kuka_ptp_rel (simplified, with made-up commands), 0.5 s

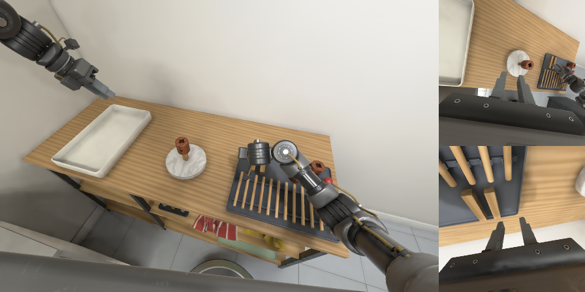R joints 37 12 -43 92 -55 -76 -80, 604 -81 103, 58 5 -81, 0 100 7, 33. L joints 125 56 -123 85 -62 29 117, 593 426 393, 27 -36 -89, -19 -93 32, 24. Torso joints 855. Base. Camera 126 7 727, 64 6 -77, 9 -100 0

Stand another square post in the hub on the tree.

R: PTP_REL {A1 0.03, A2 -0.13, A3 -1.41, A4 -4.30, A5 2.80, A6 -2.83, A7 2.54}
L: PTP_REL {A1 0.04, A2 0.02, A3 0.02, A4 0.10, A5 -0.02, A6 -0.05, A7 0.06}
